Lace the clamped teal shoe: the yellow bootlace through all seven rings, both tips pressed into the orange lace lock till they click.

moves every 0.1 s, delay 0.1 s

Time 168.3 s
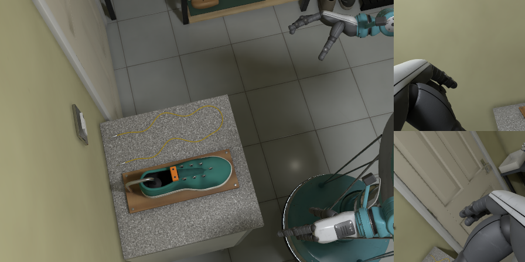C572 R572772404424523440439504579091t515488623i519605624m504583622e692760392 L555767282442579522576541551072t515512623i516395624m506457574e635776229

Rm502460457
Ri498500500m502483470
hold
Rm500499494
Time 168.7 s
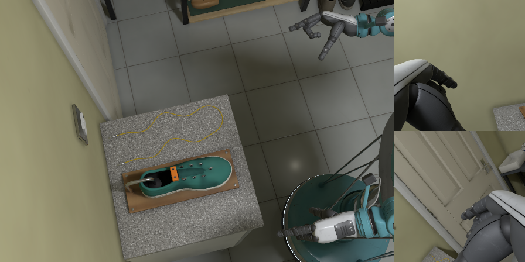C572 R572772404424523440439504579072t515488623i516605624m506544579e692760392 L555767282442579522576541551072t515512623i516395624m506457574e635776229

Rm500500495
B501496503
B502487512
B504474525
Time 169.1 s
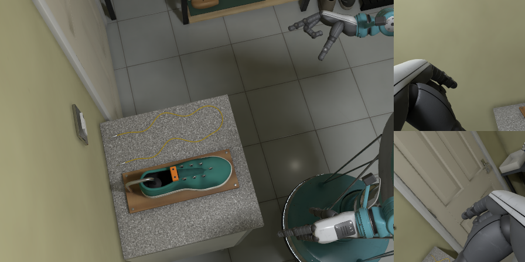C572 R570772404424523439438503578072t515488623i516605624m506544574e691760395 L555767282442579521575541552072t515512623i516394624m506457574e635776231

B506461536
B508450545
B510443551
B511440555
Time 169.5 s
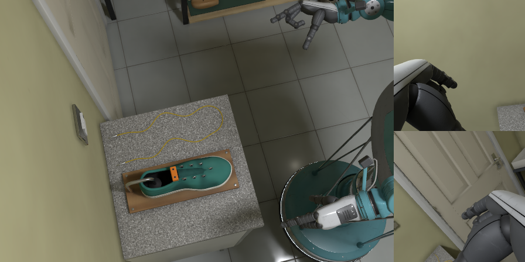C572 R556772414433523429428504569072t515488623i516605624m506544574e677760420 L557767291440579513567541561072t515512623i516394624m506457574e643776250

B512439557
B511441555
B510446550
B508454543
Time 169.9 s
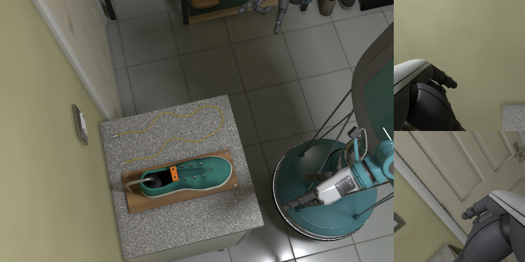C572 R535772424446523419418504556072t515488623i516606624m506544574e654760448 L557767303439579503556541572072t515512623i516394624m506457574e649776276

B506465534
B504477522
B502489510
hold
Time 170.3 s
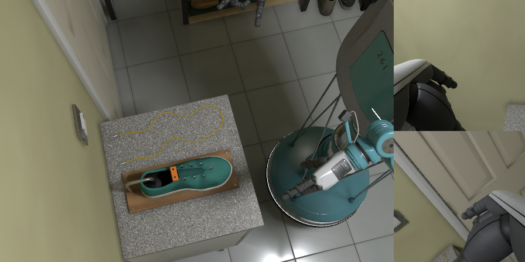C572 R526772426452523415414504550072t515488623i516606624m506544574e642760460 L556767307439579498551541576072t515512623i516394624m506457574e650776288

hold
hold
hold
hold
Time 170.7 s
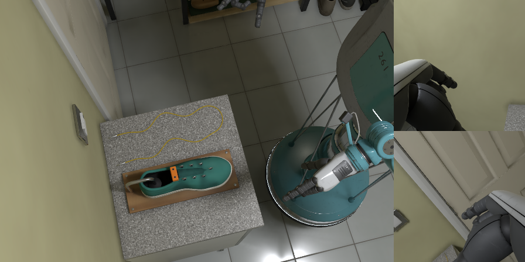C572 R526772426452523416414504550072t515488623i516606624m506544574e643760459 L556767306438579499551541576072t515512623i516394624m506457574e650776287

R500501500 L500501500
R500503499e500503501 L500504499e504506508
R500508500e500506502 L500508500e508512516
R500513501e500511503 L500513501e509517519
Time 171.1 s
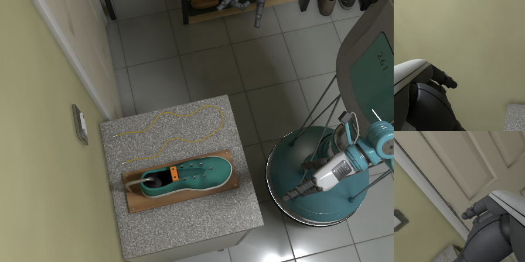C572 R526774426452523416414504550072t515488623i516606624m506544574e642761460 L556769306439579499551541576072t515512623i516394624m506457574e651778290

R500517501e500515503 L500517501e509521519
R500522500e499518503 L500521499e509524518
R500525499e499518504 L500525499e509523515
R500527500e499517505 L500529500e508522508
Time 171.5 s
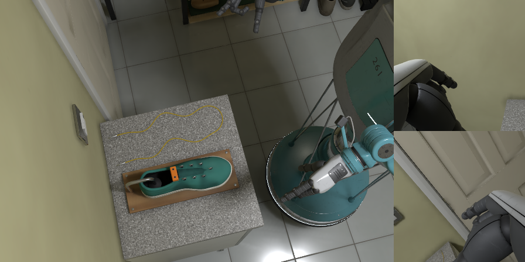C572 R526783426452523416414504550072t515488623i516606624m506544574e642768461 L556777306439579499551541576072t515512623i516394624m506457574e655788298

R500525500e499518503 L499527500500500499500e503522503
R500522500e499519501 L499523499e499521500
R500520500e499518501 L499522499e499521500
R500521500e499518502 L499524500e500521500
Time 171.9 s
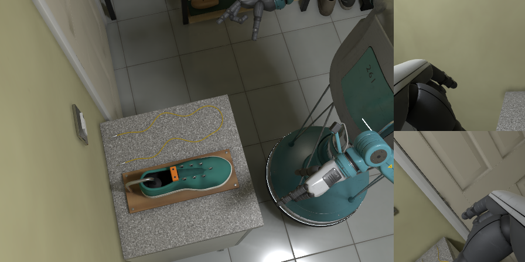C572 R526793426452523416414504550072t515488623i516606624m506544574e642776462 L556788306439579499551540576072t515512623i516394624m506457574e656796298

R500522500e499518502 L499525500501500499500e500521500
R500521500e499518501 L500524500e499521500
R500522500e499518501 L499524500500500499500e499521500
R500521500e499518501 L499524500500500499500e498521500
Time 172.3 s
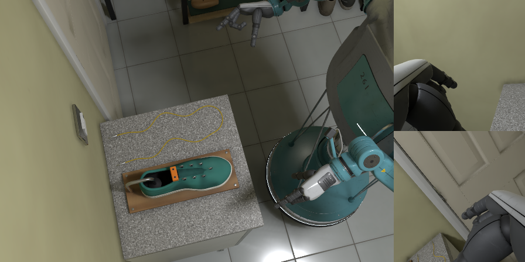C572 R526802426452523415414504550072t515488623i516606624m506544574e641783463 L556799306440580499552539576072t515512623i516394624m506457574e656805298

R500520500e500518501 L499523500e498521500
R500521500e500519500 L499524499501500499500e499522500
R500523500e499519499 L499526499e499522500
R500523500e500520499 L499527500500500498500e499522500
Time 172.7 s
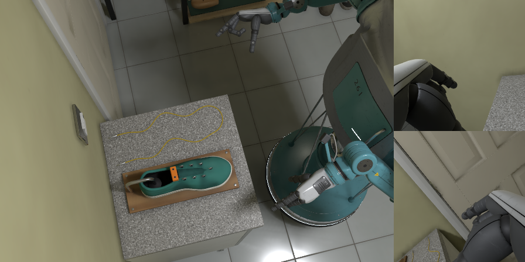C572 R526811426452523416414504550072t515488623i516606624m506544574e641791463 L555809306441581500552538576072t515512623i516394624m506457574e656815298

R500521500e500519498 L499525500500500498500e498522500
R500520500e500519498 L499523500e498521500
R500522500e500521496 L499525499501500499500e499521500
R500521500e500521495 L499526499501500498500e499522500
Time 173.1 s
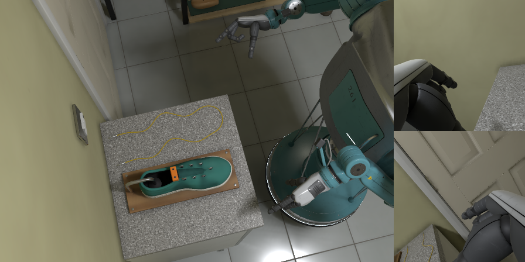C572 R526820426452523416414504550072t515488623i516606624m506544574e641800462 L555820306443582500553536576072t515512623i516394624m506457574e655824298

R500521500e500521495 L499526499e498521500
R500521500e501522493 L498526500500500499500e499521500
R500521500e501522492 L499527500500500498500e499521500
R500521500e501522491 L499527500501500498500e499521500
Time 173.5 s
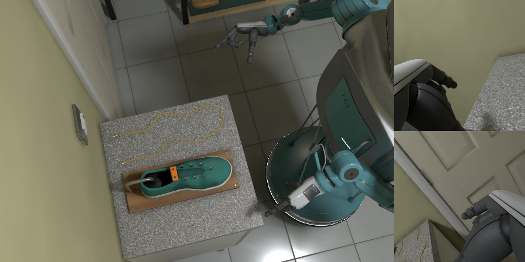C572 R526829426452523415414504550072t515488623i516606624m506544574e642809459 L554831306445584501554535577072t515512623i516394624m506457574e655833298

R500519500e501522492 L499524500501500498500e498521500
R500515500e501519494 L499520499e496521500
R500511500e501515495 L499514500e496517500
R500506500e501510495 L499508500e498509501
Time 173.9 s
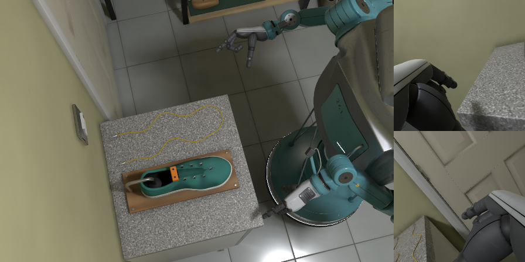C572 R526836426452523416414504550072t515488623i516606624m506544574e642817457 L554840306447585501555533577072t515512623i516394624m506457574e654841298

Re500505496 L500503500
hold
hold
hold
R494500494504498499500t500505501i500496501 L495496500501503500500t500495501i500504501
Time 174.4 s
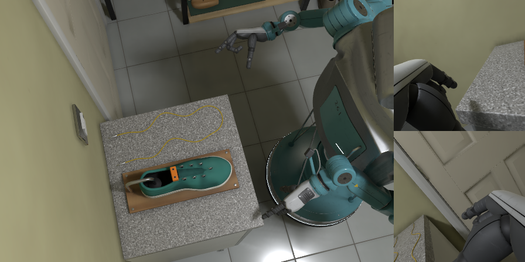C572 R526836426452523415414504550072t515488623i516606624m506544574e642818456 L554840306447585501555533577072t515512623i516394624m506457574e654842298

R488499486509496499500t500510501i500490501 L490491501502507501500t500490501i500510501
R481497478513493499500t500512501i500488501 L484487501502510503500t500488501i500512501
R476496473516492499500t500511499i500487495 L480485501503512504500t500489499i500513495
R474496472518492499500t500511493i500487488 L478484500504513505500t500489493i500513488
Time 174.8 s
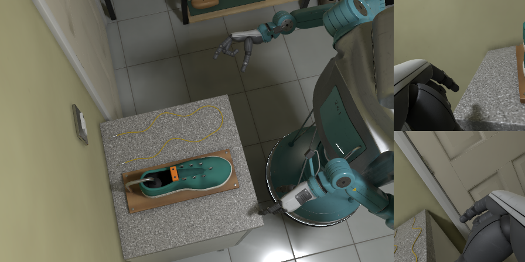C572 R521835419458535416410498544055t515499624i516593625m506544574e632823459 L549836307445583509562533571054t515501624i516407625m506457574e648842293

R474496472518492499500t500512486i500487483 L479483501504513505500t500488486i500513483
R474497472518492499500t501511484i501490488 L481483501503514504500t501489484i501510488e482494472
R474497472519492499500t501509489i501490495 L481484501503514504500t501491489i501510495e482492471
R474497471519492499500t501512495i501490499 L480486501504513504500t501488495i501510499e483491472
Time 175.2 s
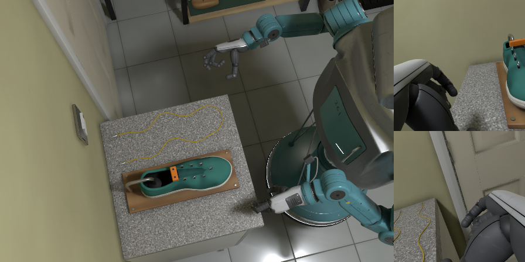C572 R510835407468557424406490531031t516514610i516576608m506544574e613833455 L540829308443579524573534560031t516486610i516424608m506457574e640840282

R475497471518492499500i501488500 L479487501504513504500t500490498i501512500e483491475
R475497471518492499500t501511499i501494499 L479487501504514505500t501489499i501506499e484490475
R475497471518492498500i501495499 L479488501503514505500i501505500e485489476
R474496470518492498500i500497500 L479489501504513504500t501495500e484487477
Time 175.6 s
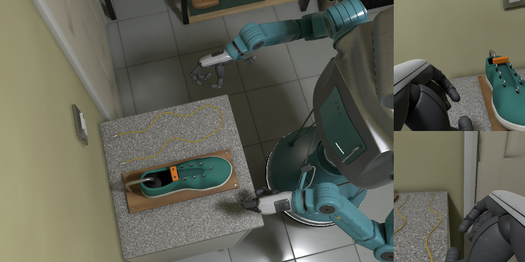C572 R500834396478576439403485516012t517527607i518565608m506544574e588835453 L532823309445574540581536546012t517473607i518435608m506457574e633836272

R474497470518491499500t500499500i500499500 L479490501504513504500t500502500i500501500
R475497470518491499500t500497499i501496499m500500499 L479491501504513504500t499503499i500504498m500500499
R475497470518491499500t500501500i500499500m500500501 L479492501503514505500t500499500i500501500m500500501
R475497470517492499500t500501500i500499500m500500501 L479492502503514505500t500500499i500501500m500500501
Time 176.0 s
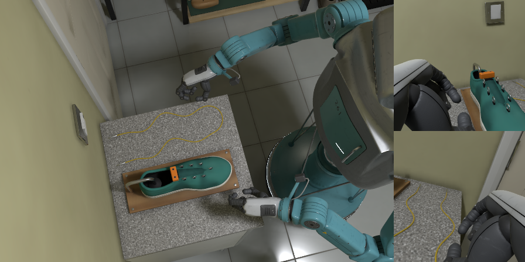C572 R489834384486590459401485500010t517528606i518561607m506543574e564830445 L523819310450568553586539532010t517472606i518438607m506457574e625830263

R475498470517492499500t500503499i500498499m500500498 L479493502504513504500t500497499i500502499m500500498
R475498469517492499500t500501500i500501500m500501500 L479494501504513504500t500499500i500499500m500499500
R476498471517492499500t500502500m500500501 L480494501504513504500t500498500i500501500m500500499
R481498476514493500500m500500501 L484495501503510503500t501499501i500498501m500500501
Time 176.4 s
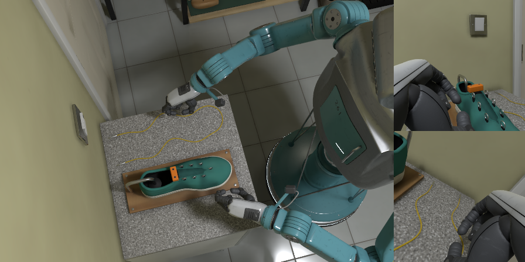C572 R479833372492598482402489485007t517531606i518561607m506544574e547822432 L514816311457562566589543517007t517470606i518439607m506456573e617821255

R487499483509495500500 L489497500502507502500
R494500492505498500500 L495499501i500499500
L498499500
R500500500
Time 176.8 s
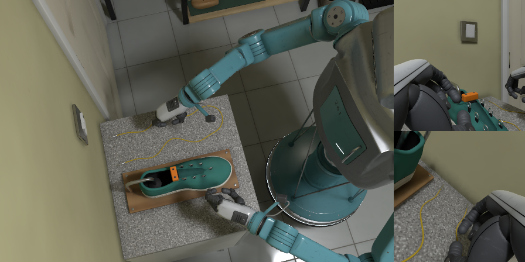C572 R474833367493600494403492478006t517532606i518562607m506544574e543819426 L510814311462560571589545510007t518469607i518438608m506457574e614818253

hold
R499500500499500500500t500502500i500498500
R495501499498503500500t500505500i500495500
R489502499496507499500
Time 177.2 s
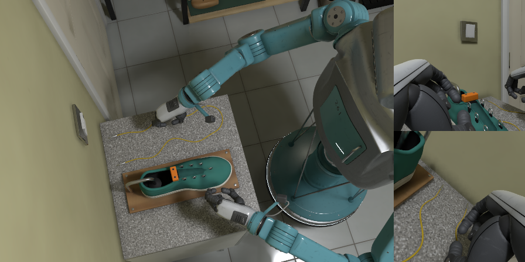C572 R474833367493599493403491479005t517533606i518561608m506544574e543819426 L510814311462560570589545510007t518469607i518438608m506457574e614818253

R482503499494511499500i500495500
R477505499493515499500i500495500
R475506498492516499500t500501500i500495500
R474507498492517499500t500501500i501495500
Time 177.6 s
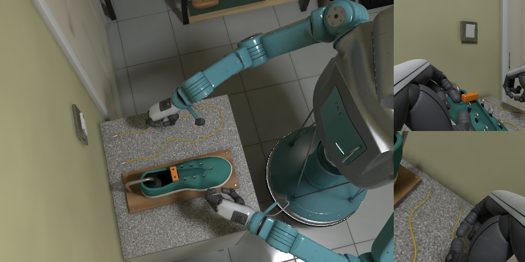C572 R466835366493599485400492497000t517537606i519555608m506543574e541818420 L510814311462560570589545510007t518469607i518438608m506457574e614818253

R474509498492517499500t500502500
R474509498491517499500t500503501
R474510498492516499500t500504500e492489486
R475509499492516499500t500504500e490485489
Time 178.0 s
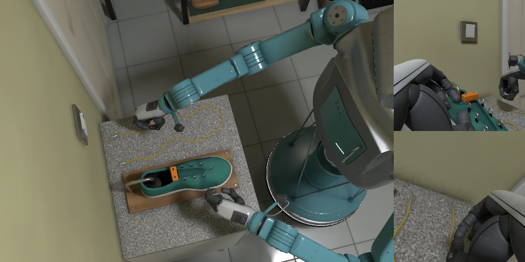C572 R455838364490596475402496522000t517539607i519552608m506543574e539814413 L510814311462560570589545510007t518469607i518438608m506457574e614818253

R477511499493515499500t500501499i500497499e491486488
R481514499494513499500t500501498i500497498m500500497
R489518499496508500500
R496518499t501502499m500500497
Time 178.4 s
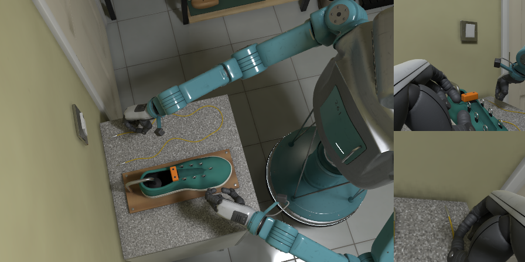C572 R446844364487594468409501541000t517540606i519551608m506544572e536810408 L510814311462560570589545510007t518469607i518438608m506457574e614818253

R500516500m500500497
R500511500
R500506500m500500498
hold
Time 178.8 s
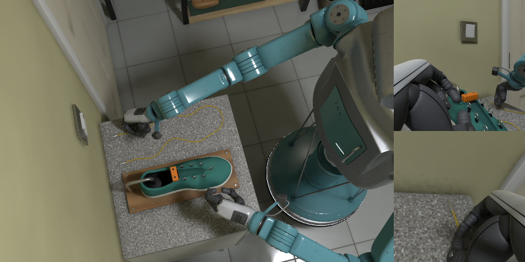C572 R445849364486594468409501542000t518540606i519551608m507544569e537811407 L510814311462560570589545510007t518469607i518438608m506457574e614818253

hold
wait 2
R500501501501500500500
R501503502t500501499
R501504502501501500500
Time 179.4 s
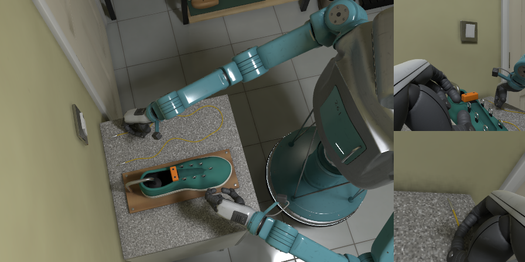C572 R445850364486594469409500542000t518540606i519551608m507544568e537811407 L510814311462560570589545510007t518469607i518438608m506457574e614818253

R500504501
R500504500
R500503500
R500503500
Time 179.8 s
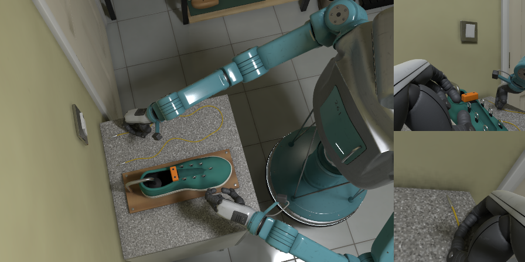C572 R445852364485594469410500543000t517539606i519551607m507544568e537812407 L510814311462560570589545510007t518469607i518438608m506457574e614818253

R500503500t501504498i501496498
R500504500t501506498i501495498m500500498
R501504500m500500497
R500500500m500500497
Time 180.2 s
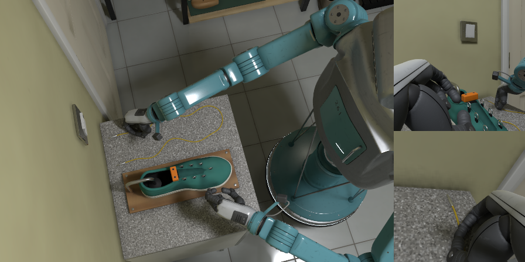C572 R445852364485594469410499543000t518540606i520550607m507544567e538812407 L510814311462560570589545510007t518469607i518438608m506457574e614818253

Rm500500497
Ri501495497m500501498
Rm500501498
hold
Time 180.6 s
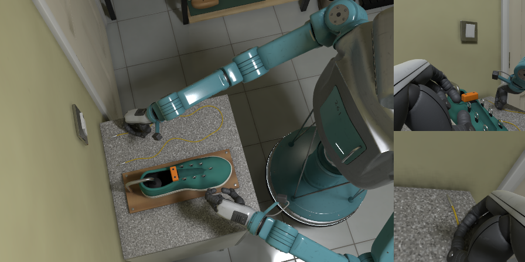C572 R445852364485594469410500543000t518540606i520550607m507545564e537812407 L510814311462560570589545510007t518469607i518438608m506457574e614818253

hold
R506501501
R513501501
R520501502
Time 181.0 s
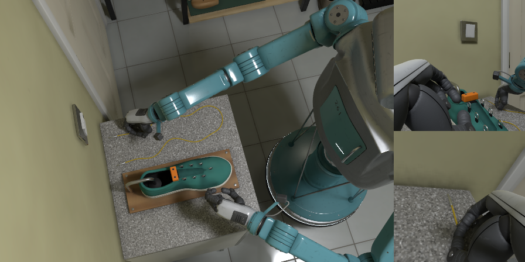C572 R448852365485594469409500543000t518540606i520550607m507545563e539814409 L510814311462560570589545510007t518469607i518438608m506457574e614818253

R524500503e512517518
R529501504e514518521
R532501504
R533501506
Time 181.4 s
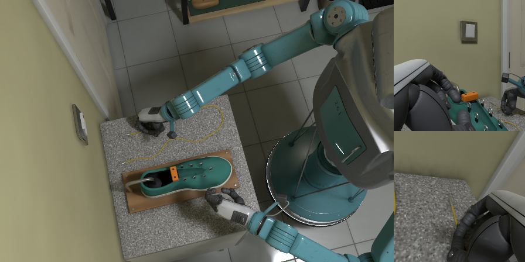C572 R459852366485594469410500543000t518540606i520550607m507545563e545822416 L510814311462560571589545510007t518469607i518438608m506457574e614818253

R533501508
R532500510
R531500514
R528501517
